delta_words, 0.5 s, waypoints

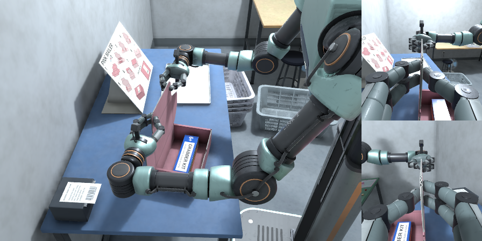R -55 602 884, -25 0 -97, -97 -1 25, 0, tips 0 -7 144, 12 7 146, -12 7 146. L -100 600 707, 25 0 97, 97 1 -25, 0, tips 0 7 145, 12 -7 146, -12 -7 147. Base. Camera 877, -2 65 76, 100 2 0

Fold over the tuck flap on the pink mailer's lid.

R right 42 down 6 near 10 tipaway 7 tipleft 29t500526483i500479488m500479488 L right 41 down 6 near 11 tipaway 7 tipleft 28t500471481i500521489m500525486 B500500500
